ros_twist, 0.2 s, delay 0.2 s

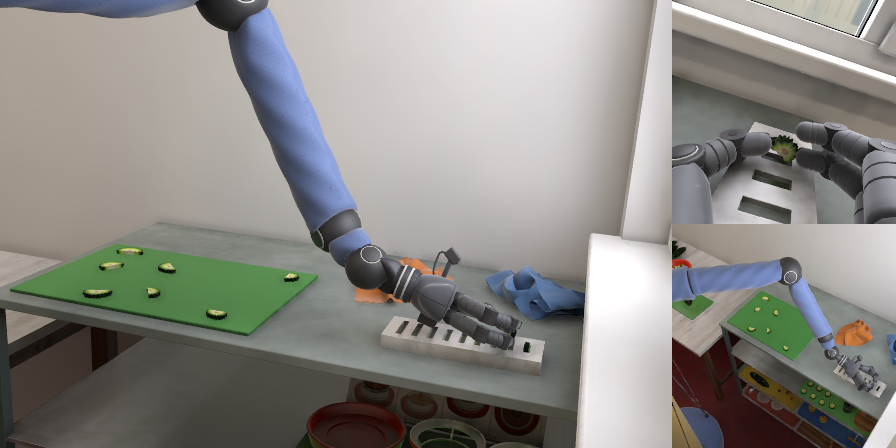R -308 -1156 49, -71 -64 -29, -70 67 22, 24, tips 0 -24 158, 15 21 159, -15 24 160. Base. Camera -1106 -301 515, 82 -51 -26, -52 -85 5

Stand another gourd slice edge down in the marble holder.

twist: {linear: {x: -0.004, y: 0.000, z: -0.006}, angular: {x: 0.00, y: 0.00, z: 0.00}}
gripper: {position: 0.020}
thumb: {thumb_x: 0.000, thumb_y: 0.000, thumb_z: 0.000}
index: {index_x: 0.000, index_y: 0.000, index_z: 0.000}
middle: {middle_x: 0.000, middle_y: 0.000, middle_z: 0.000}
cmd_vel: {linear: {x: 0.000, y: 0.000}, angular: {z: 0.00}}
